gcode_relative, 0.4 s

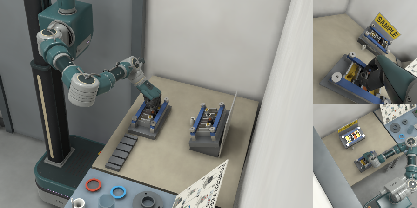R 481 -56 74, 2 0 -100, 100 0 2, 7, tips 16 32 124, 15 63 126, 7 45 63, -10 43 56, -22 42 51. Base. Camera 909 -1338 1170, -24 74 -63, 94 34 5

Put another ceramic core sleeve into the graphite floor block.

G91 G1 X0.0 Y0.0 Z0.0 A0.0 B0.0 C0.0 S12.3
M100 (thumb) -0.3 -5.8 0.3
M100 (index) -0.3 5.7 0.3
